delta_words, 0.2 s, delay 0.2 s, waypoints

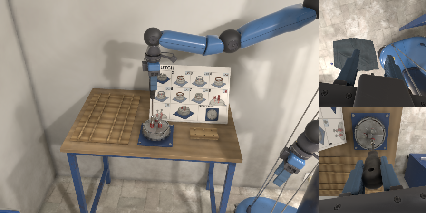R -23 623 1101, 0 100 0, 12 0 -99, 31. L 437 776 707, -34 94 -1, 42 17 89, 50. Base. Camera 920, 1 56 83, 100 -1 0

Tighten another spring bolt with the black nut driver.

R left 3 away 4 ccw 53 close 9 L right 0 tipaway 0 B500500500
